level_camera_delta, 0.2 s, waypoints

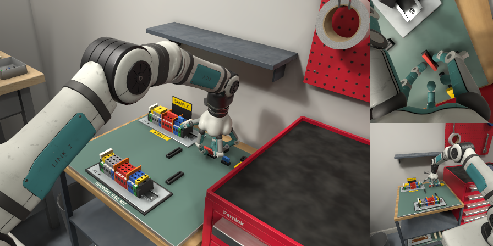R 101 613 888, -6 99 14, 75 14 -65, 102, tips 0 -123 125, 18 -6 147, 16 22 108, -16 22 108, -18 -6 147. Base. Camera 650, 1 50 86, 100 -3 0

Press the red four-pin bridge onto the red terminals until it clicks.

R500500500500500500501t500499498i496501500m500500500r500500500l504501500 B500500500
